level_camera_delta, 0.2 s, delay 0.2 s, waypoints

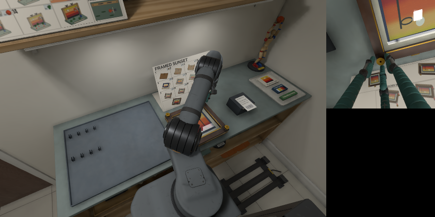R 267 766 709, 0 100 0, -60 1 -80, 35. Base. Head -26 50. Camera 823, 0 77 64, 100 0 0

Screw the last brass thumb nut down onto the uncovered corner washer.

R500500500499471500487 B500501500 E504501
